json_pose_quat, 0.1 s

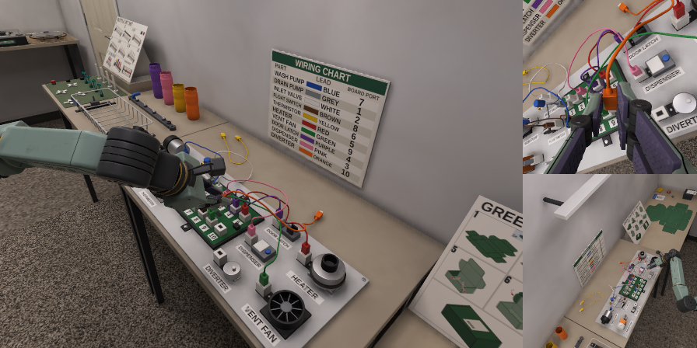R 813 -18 1052, 66 19 -73, -35 -78 -52, 15. Base. Camera 548 -439 1450, 56 60 -57, 75 -66 3
{"arm": {"position": [0.813, -0.018, 1.052], "rotation": [0.199, -0.890, 0.267, -0.310], "gripper": 0.015}, "base": [0.000, 0.000, 0.000]}

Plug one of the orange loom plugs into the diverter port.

{"arm": {"position": [0.798, -0.028, 1.040], "rotation": [0.176, -0.888, 0.206, -0.372], "gripper": 0.000}}
